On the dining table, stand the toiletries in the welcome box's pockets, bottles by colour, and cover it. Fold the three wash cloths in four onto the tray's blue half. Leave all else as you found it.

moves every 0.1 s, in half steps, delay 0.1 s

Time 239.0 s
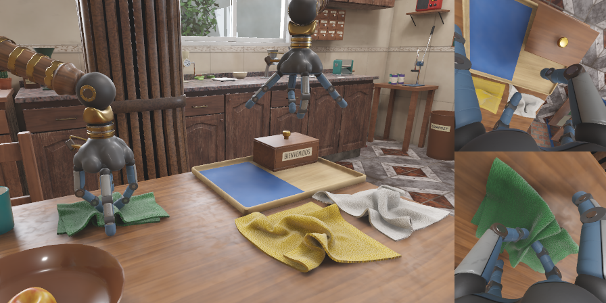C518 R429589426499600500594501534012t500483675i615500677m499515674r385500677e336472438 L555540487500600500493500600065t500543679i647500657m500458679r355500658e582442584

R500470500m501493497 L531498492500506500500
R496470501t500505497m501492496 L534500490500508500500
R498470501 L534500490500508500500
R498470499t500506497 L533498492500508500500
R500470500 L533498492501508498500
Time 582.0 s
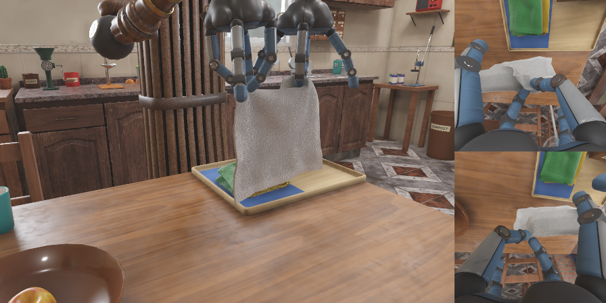C518 R511514410512599499598488486001t500488675i616500677m499509674r385500677e427489467 L545514439497599489529511595004t500513676i616500677m502490674r384500677e613432526

B499490495
B498480489
B496469484
B495460480
B494453477
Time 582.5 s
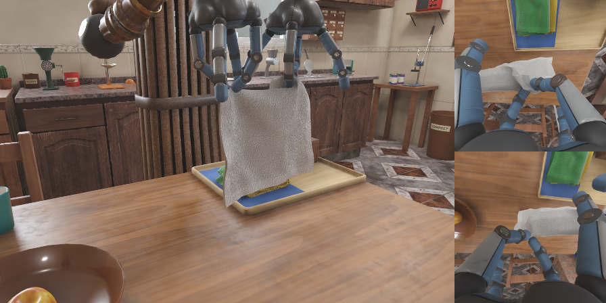C518 R501514405511599498598489483001t500488675i616500677m499509674r385500677e417489464 L536514433496599489532512594004t500513676i616500677m502490674r384500677e605432518

B494449474
B493447473
B493448473
B494451474
B495455476
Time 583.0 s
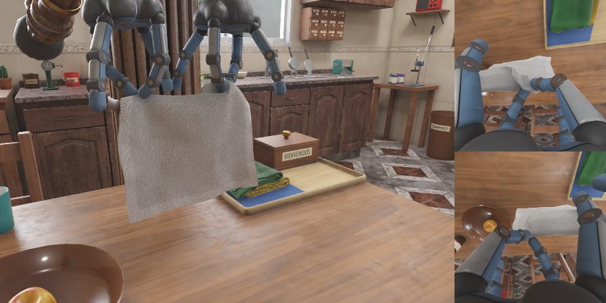C518 R458514387512599497596488474001t500488675i616500677m499509674r385500677e383489456 L496514412495599490541511590004t500513676i616500677m502490674r384500677e575432490

B495461480
B496469484
B497479489
B499489494
hold
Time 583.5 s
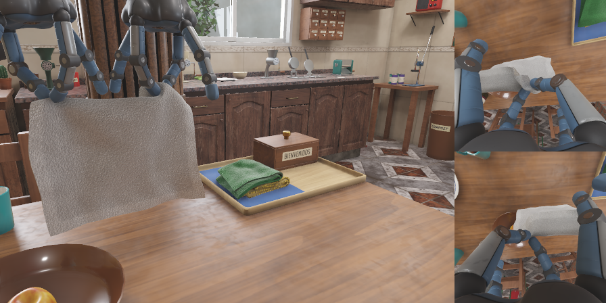C518 R429514378512599497594488467001t500488675i616500677m499509674r384500677e359489452 L468514400495599490547511587004t500513676i616500677m501490674r384500677e553432473

hold
hold
hold
hold
hold
